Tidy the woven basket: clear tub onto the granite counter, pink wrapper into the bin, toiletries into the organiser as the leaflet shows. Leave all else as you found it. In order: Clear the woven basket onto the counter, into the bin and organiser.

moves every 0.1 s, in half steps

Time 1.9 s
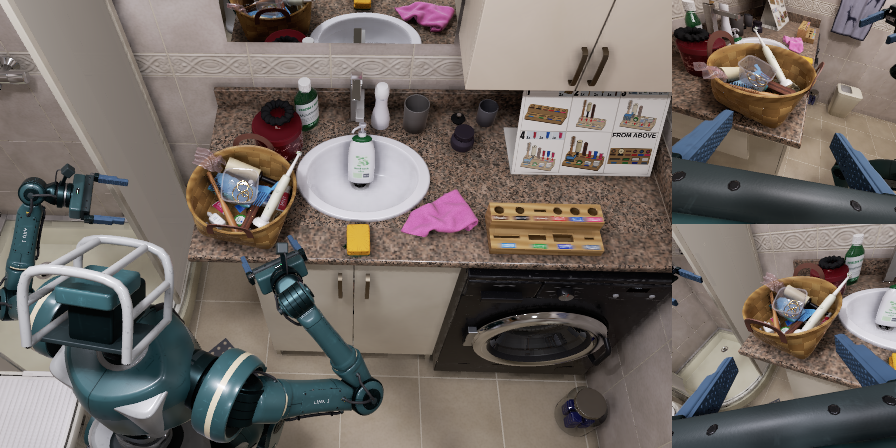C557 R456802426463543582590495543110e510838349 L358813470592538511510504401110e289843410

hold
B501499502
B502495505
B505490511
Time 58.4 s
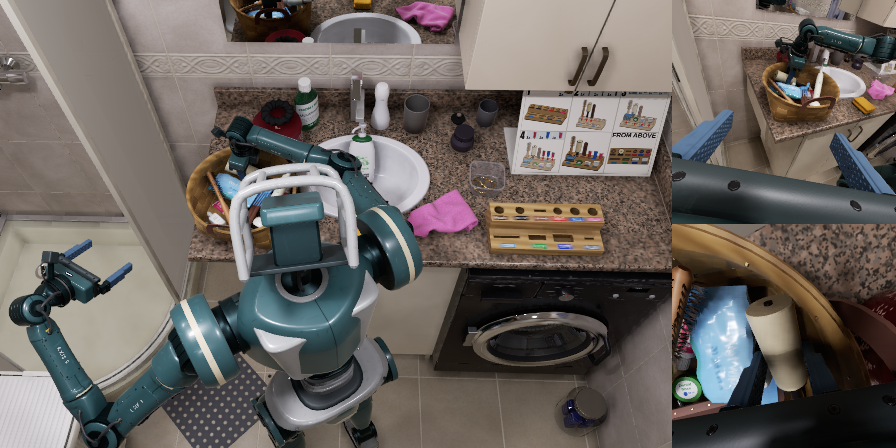C557 R430847520492598517529486595040e502797479 L366791417545538581587504450110e374821326

R513444493
R507432493
R501414492e495470507
R497404490
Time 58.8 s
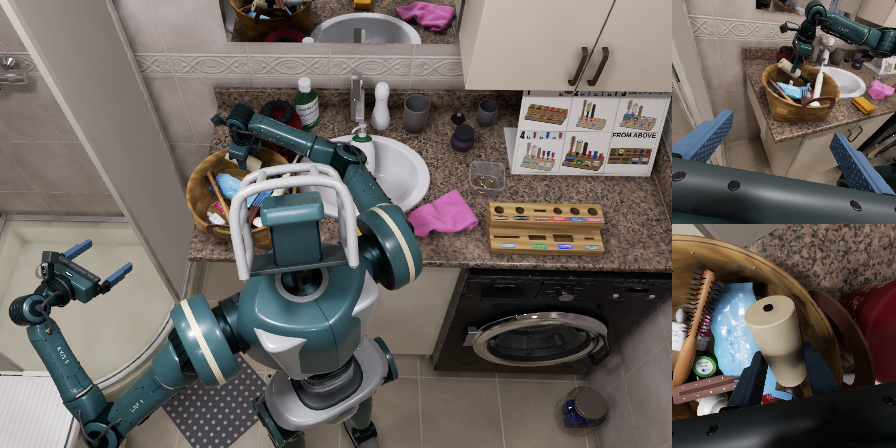C557 R431832519492598516530487594040e504792481 L366791417545538581587504450110e374821326

R500404484
R507408479502500504500
R519424472506504521500
R534438466510508537500
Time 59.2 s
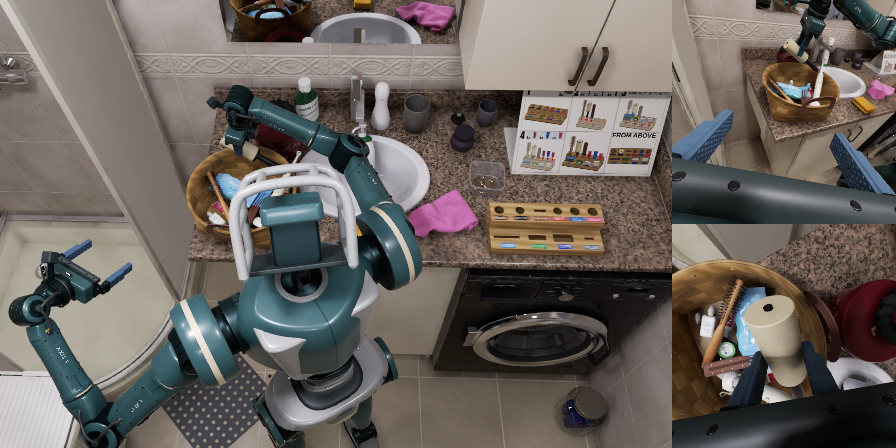C557 R433813514485597518532487594040e508786484 L366791417545538581587504450110e374821326

R545446459513510546500
R550446453513510548500
R552446450512510550500
R552444450512510550500e601542482
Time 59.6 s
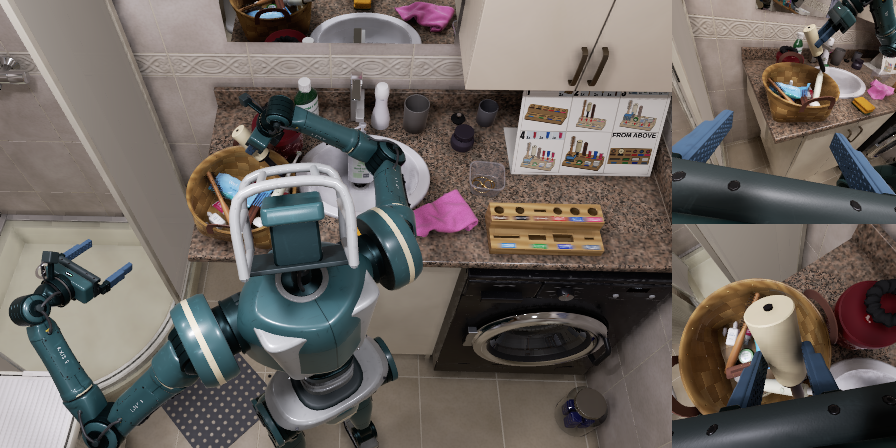C557 R443801505454584530543492590040e531795484 L366791417545538581586504450110e374821326

R552442450512510550500
R552444452513510548500
R536462466508506533500
hold
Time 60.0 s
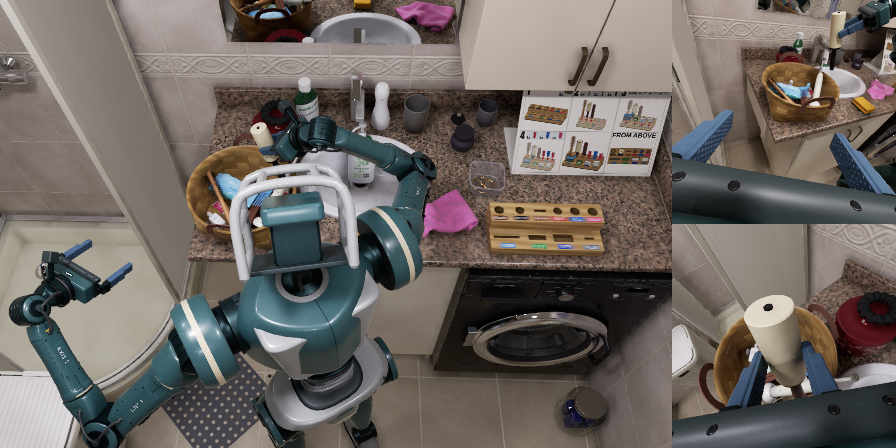C557 R453789495433562540550499587040e549801479 L366791417545538581586504450110e374821326

hold
R496502500500500500500
R500500498
R504500500
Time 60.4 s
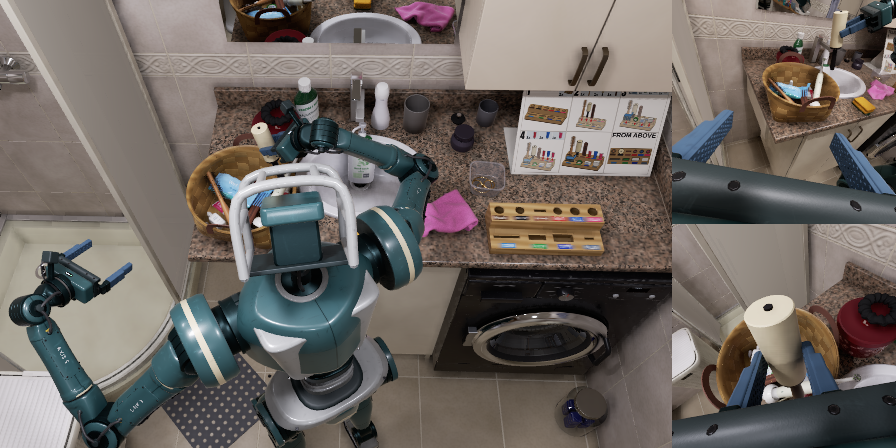C557 R453789495432562540550500586040e550801479 L366791417545538581587504450110e374821326

R537510510500508502500
R578524521502516504500
R603530528504522504500
R607532531504522502500
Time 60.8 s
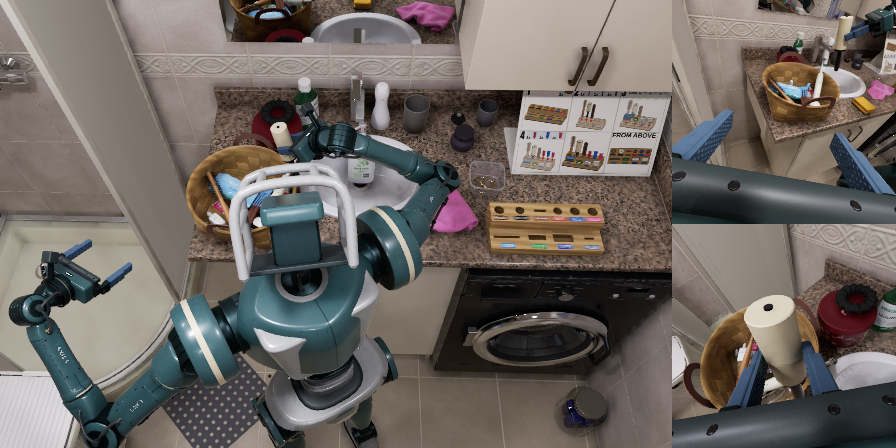C557 R467793499435560547559500581040e566801472 L366791417545538581586504450110e374821326

R592528527502520502500
R574522523502516502500
R566518522502514502500
R558516517502512502500e563420445
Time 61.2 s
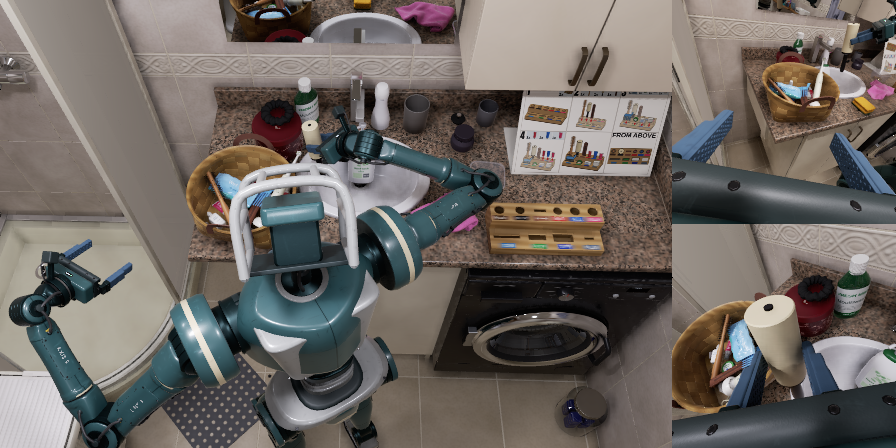C557 R485799505440557556569500573040e588790458 L366791417545538581587504450110e374821326

R541510511500508500500e543436461
R524506505500506500500e519474478
R520506504e506526483
R524506505502504500500
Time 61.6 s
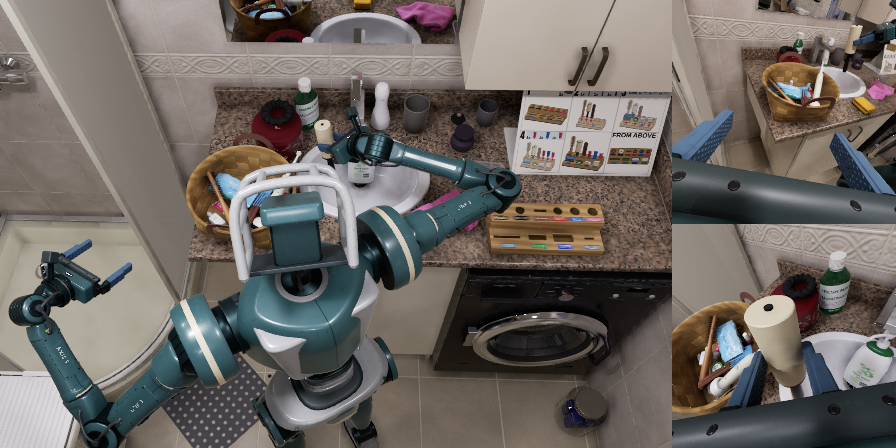C557 R492800507443557559572500570040e593784451 L366791417545538581587504450110e374821326

R527506507502506500500
R528506505500506500500
R526506505500506500500
R526506505502506500500
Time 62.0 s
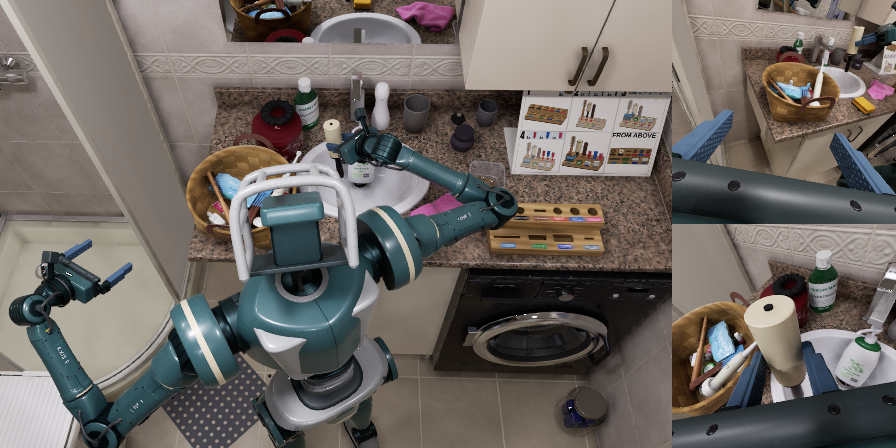C557 R498802508445556561574500567040e593796447 L366791417545538581587504450110e374821326

R551510508502510502500
R587516512504518502500
R610518509506522503500
R617516502506524503500e490568396
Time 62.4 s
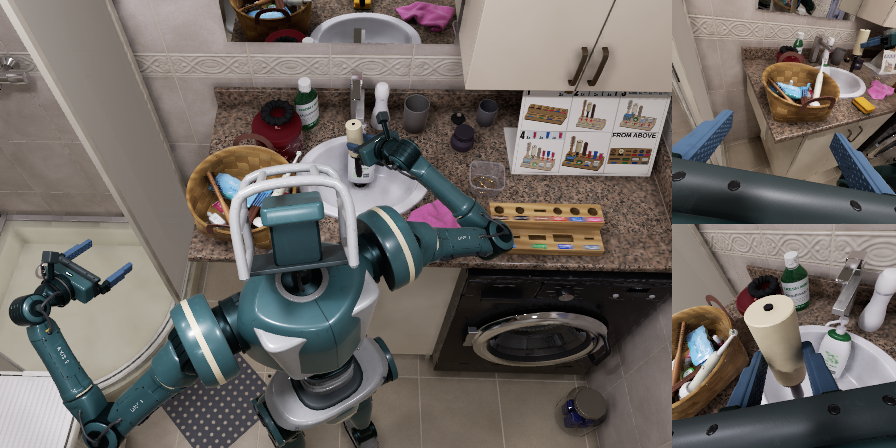C557 R514805510451554569581500558040e592812431 L366791417545538581586504450110e374821326

R616516493504524502500e488552398
R614514487506524503500e481544401
R613512481506524503500e477538403
R614512475506526503500e473530406
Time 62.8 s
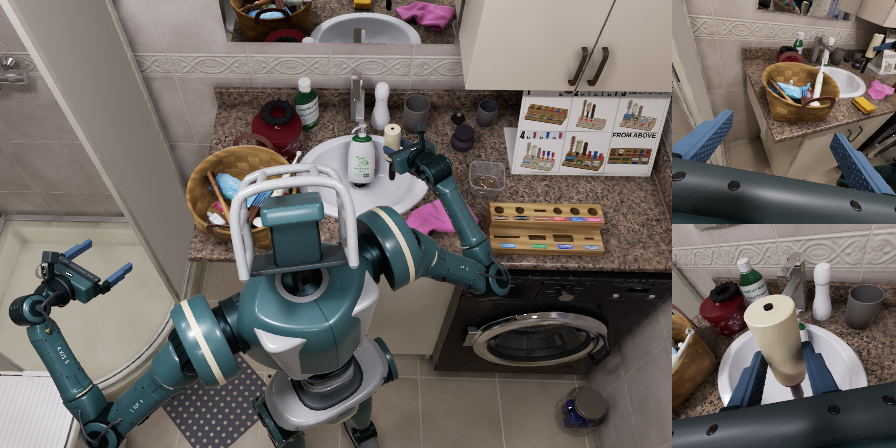C557 R539808507463550578590500543040e588823409 L366791417545538581587504450110e374821326

R608510470506524503500e468522412
R605506464506524503500e467516420
R601504459502522500500e472506428
R598502453498518500500e479498437
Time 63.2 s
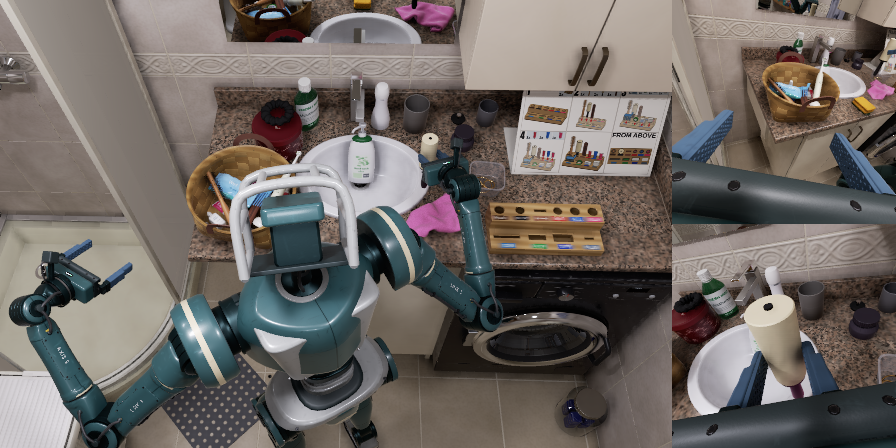C557 R563809500477547585597500526040e582826391 L366791417545538581587504450110e374821326

R596500451496514500500e484492444
R597496449496514500500e488488450
R597494447496516500500
R597494447496516500500
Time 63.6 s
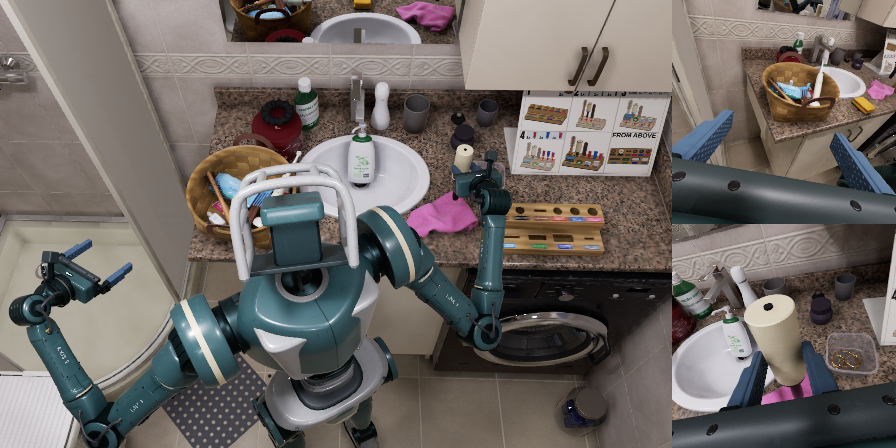C557 R584809488487550586599501515040e579823380 L366791417545538581587504450110e374821326

R599494447496514500500
R601492445496514500500
R601492445496514500500
R601492445496516500500e505488489
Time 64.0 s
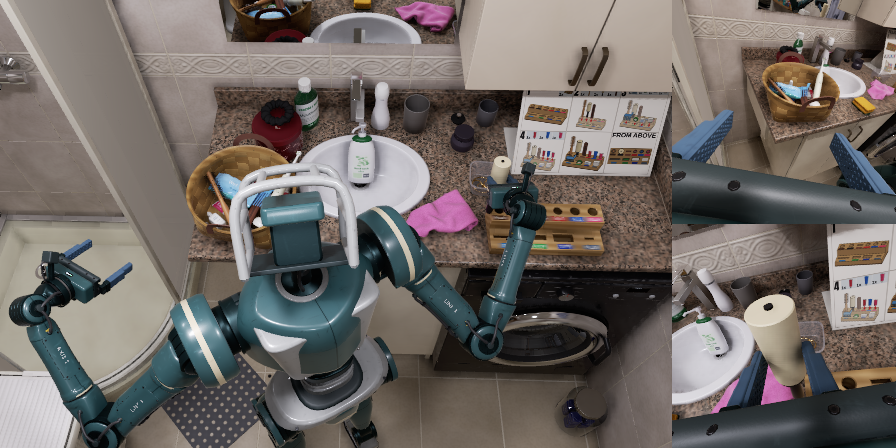C557 R606807476496553585600501505040e579820374 L366791417545538581587504450110e374821326

R601492447496516498500e505502509
R599494449496514498500e509498509
R569496464498510500500
R528498485
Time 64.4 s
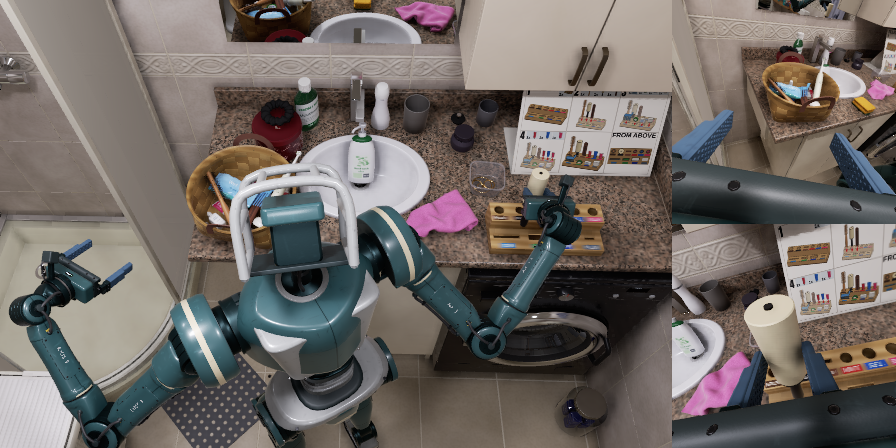C557 R626806466504555584600500495040e581818375 L366791417545538581587504450110e374821326

R506498499
hold
hold
R500500518506500499500
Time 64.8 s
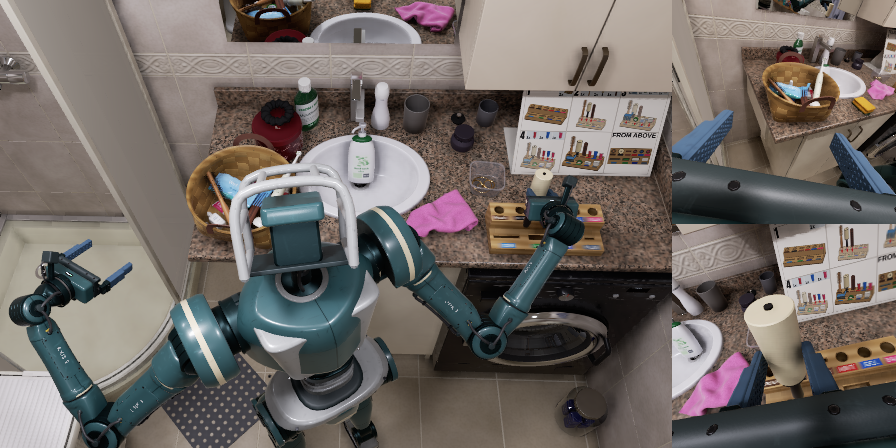C557 R627806466505555584600500494040e581818375 L366791417545538581587504450110e374821326

R501502540516500498500
R504504553522500499500
R504504553522500499500
R502510536516500500500
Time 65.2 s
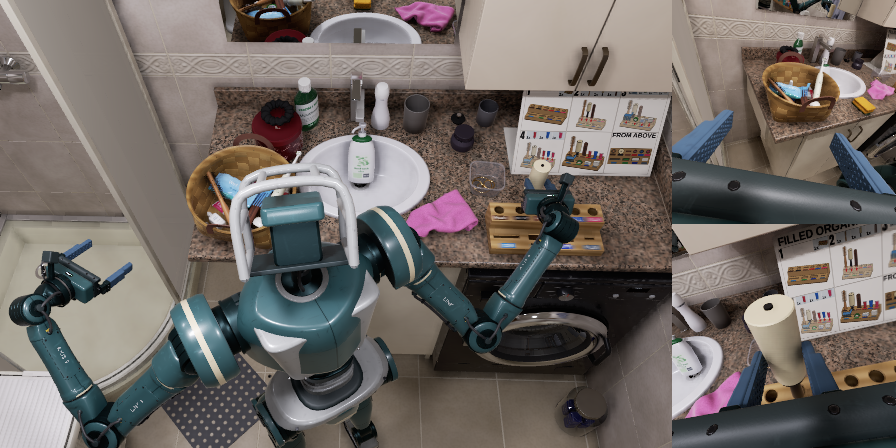C557 R627807476505543590600500495040e580824381 L366791417545538581587504450110e374821326

R500520516
R500518504
hold
hold
